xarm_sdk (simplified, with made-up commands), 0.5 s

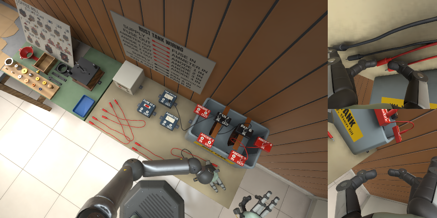R 555 -174 991, 86 29 -42, 48 -19 85, 23, tips 0 -21 129, 23 103 129, 0 19 130, -23 102 129. L 538 -19 764, 32 -25 -91, 45 89 -9, 22, tips 0 20 129, 23 -101 130, 0 -19 131, -23 -102 129. Base. Camera 372 214 1969, 18 19 -96, 71 -71 -1
right.set_servo_cartesian([554.9, -174.2, 991.0, 116.3, -17.7, 99.8])
right.set_gripper_position(153)
right.move_thumb(0.0, -21.1, 128.7)
right.move_index(23.0, 103.1, 128.5)
right.move_middle(0.0, 19.3, 130.3)
right.move_ring(-23.0, 102.2, 129.4)
left.set_servo_cartesian([537.7, -19.1, 764.3, -174.4, 23.3, 155.6])
left.set_gripper_position(148)
left.move_thumb(0.0, 20.3, 128.9)
left.move_index(23.0, -101.4, 130.2)
left.move_middle(0.0, -19.3, 130.8)
left.move_ring(-23.0, -102.3, 129.1)
base.move(0.0, 0.0, 0.0)

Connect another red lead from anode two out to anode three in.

right.set_servo_cartesian([554.3, -173.8, 991.2, 116.4, -17.7, 99.8])
right.set_gripper_position(155)
right.move_thumb(0.0, -21.6, 128.7)
right.move_index(23.0, 103.6, 128.9)
right.move_middle(0.0, 19.4, 130.2)
right.move_ring(-23.0, 102.5, 129.2)
left.set_servo_cartesian([536.4, -18.3, 754.8, -174.4, 23.4, 155.6])
left.set_gripper_position(91)
left.move_thumb(0.0, 16.7, 128.6)
left.move_index(23.0, -103.4, 129.2)
left.move_middle(0.0, -14.3, 130.8)
left.move_ring(-23.0, -102.3, 129.0)
